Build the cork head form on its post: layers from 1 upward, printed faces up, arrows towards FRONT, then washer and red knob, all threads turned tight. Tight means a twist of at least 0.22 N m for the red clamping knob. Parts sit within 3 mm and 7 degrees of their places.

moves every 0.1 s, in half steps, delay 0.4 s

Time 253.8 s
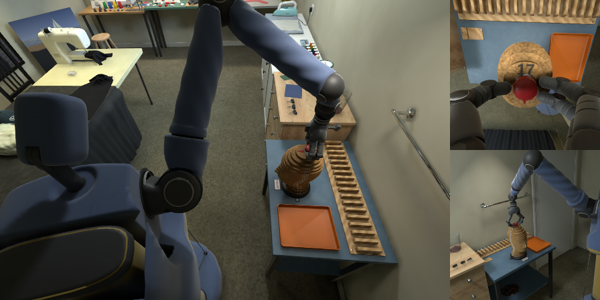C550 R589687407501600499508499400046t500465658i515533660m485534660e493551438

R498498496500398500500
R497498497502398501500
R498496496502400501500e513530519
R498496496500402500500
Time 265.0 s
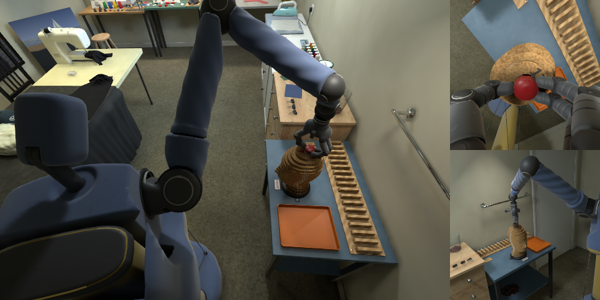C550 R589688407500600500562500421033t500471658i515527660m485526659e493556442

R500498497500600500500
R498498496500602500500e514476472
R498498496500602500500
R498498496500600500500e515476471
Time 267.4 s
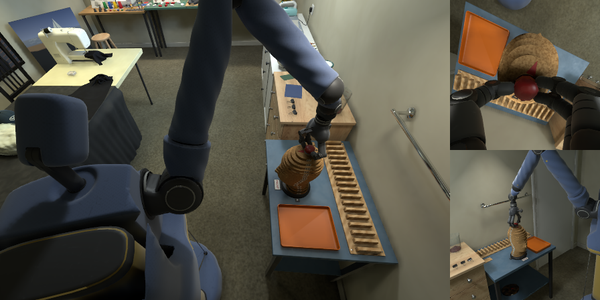C550 R590688406499600500483500599032t500471658i515527660m485526659e501529408

R498496499
hold
hold
hold
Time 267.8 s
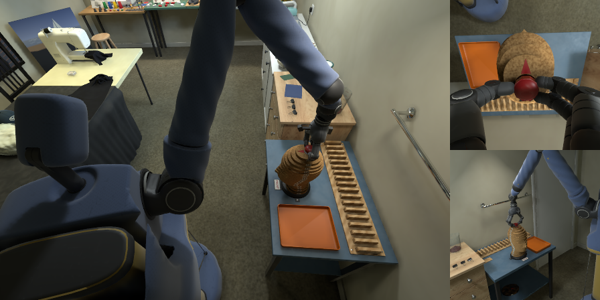C550 R589687406499600500510500599033t500471658i515527660m485526659e502527404

R496496499500512497500
R493496499500524497500e507498492
R493496499501518498500
R496498499501508498500
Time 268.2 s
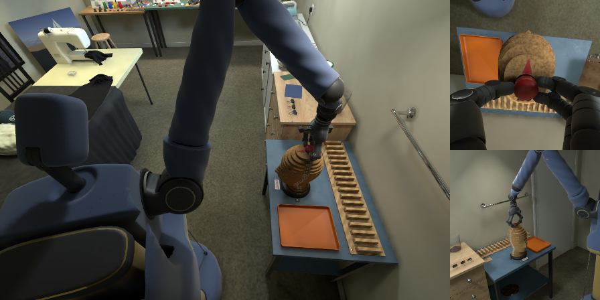C550 R590688406499600500504500600032t500471658i515527660m485525659e502528405

hold
hold
R498498499500500500500
hold
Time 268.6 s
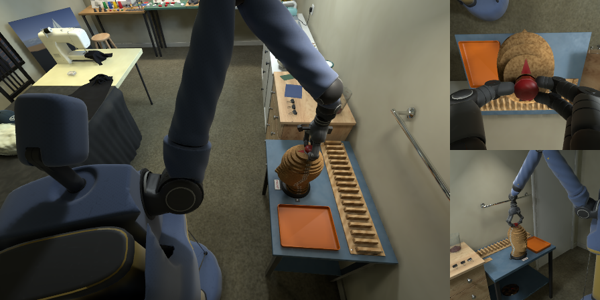C550 R590688406500600500515500599033t500471658i515527660m485526659e502527404

hold
hold
R498498499500500500500
hold
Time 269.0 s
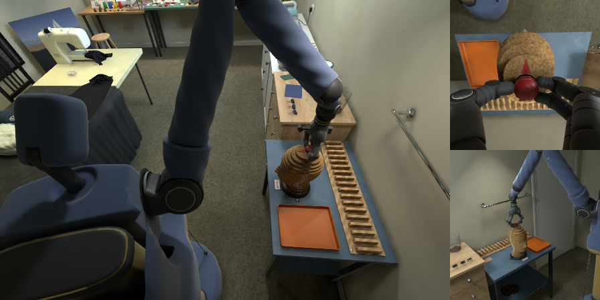C550 R590688406500600500514500599033t500471658i515527660m485526659e502527404

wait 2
Ri500493497m500495499
R496496499500500500500t500504499i500496499m500498500
R494496498500498500500t500499500i500500501m500500501
R494496498500496500500t500498500i500502500m500502500
R496496499500496500500t500497500i500503500m500503500
R496492499501496498500t500497500i500504499m500504499
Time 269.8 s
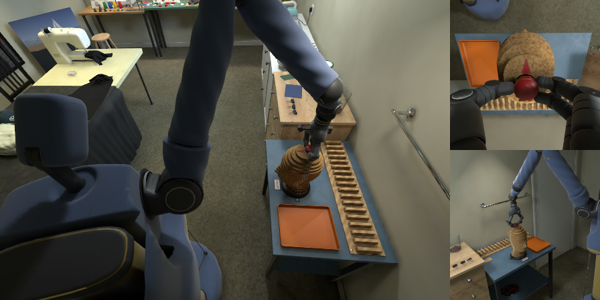C550 R590688406500600500514500599033t500471658i515527660m485526659e502527404

R497486497501494498500t500493502i500508504m500509504
R497464497500494500500t500488512i500516517m500516517
R490442502500494500500t500483518i500512516m500513516
R465430522t500488515
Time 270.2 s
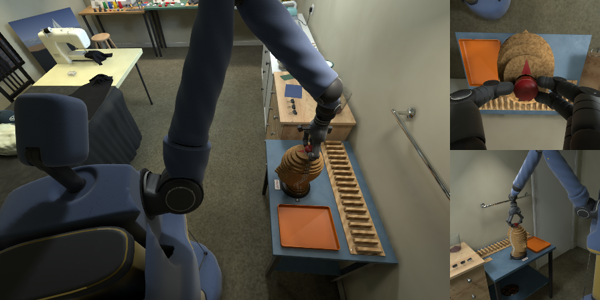C550 R589687406500600500510500599038t500468659i515529660m485529660e501527404

R433430543500496500500t500494507i500504504m500505504
R412444561t500497502e413476493
R405460566t500500499m500503502e420482494
R423474552t500501499
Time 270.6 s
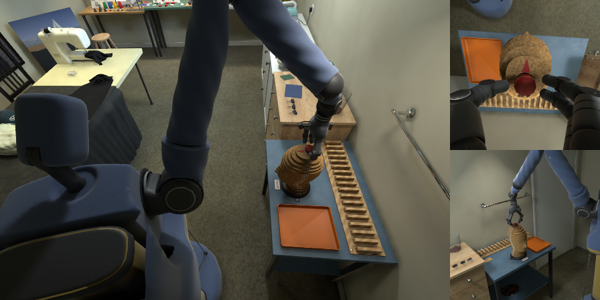C550 R588679407500600501506499600068t500453673i515544675m485544675e493523402

R448482532
R474490514
hold
hold
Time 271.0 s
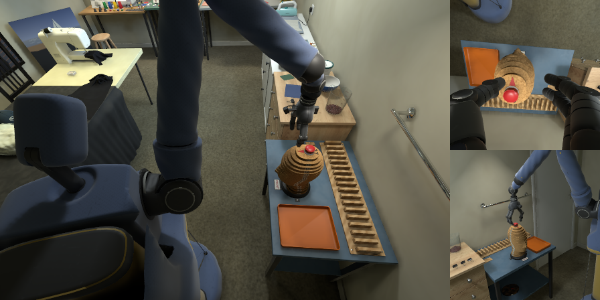C550 R570669420501600500505500600076t500449677i515547678m485548678e473518400

hold
hold
hold
hold
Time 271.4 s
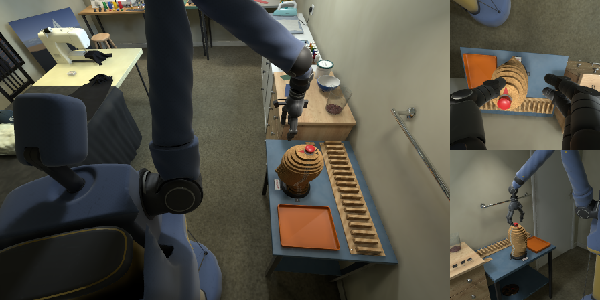C550 R565668423500600500505500600075t500450677i515547678m485548678e470518400

hold
hold
hold
hold
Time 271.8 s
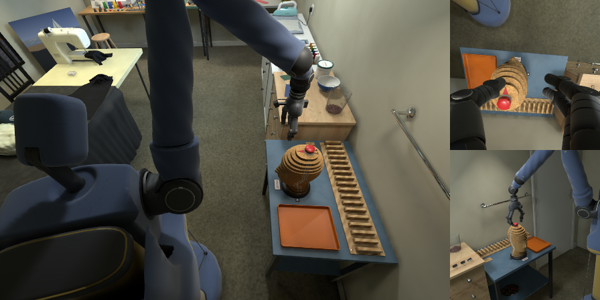C550 R565667423500600500505500600075t500450677i515547678m485548678e470517400

hold
hold
hold
hold
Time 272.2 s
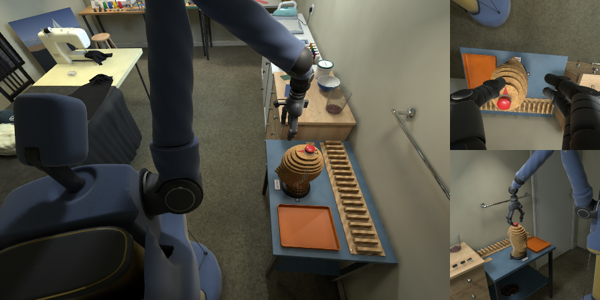C550 R565668423500600500505500600075t500450677i515547678m485548678e471518400

hold
hold
hold
hold
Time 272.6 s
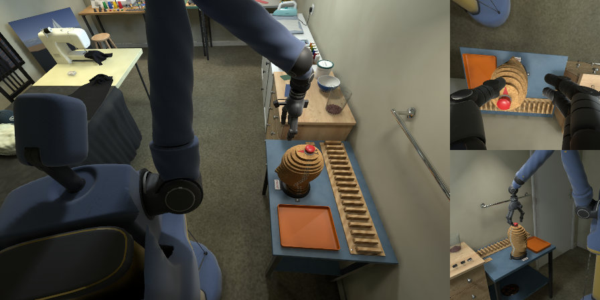C550 R565668423500600500505500600075t500450677i515547678m485548678e471517400

done
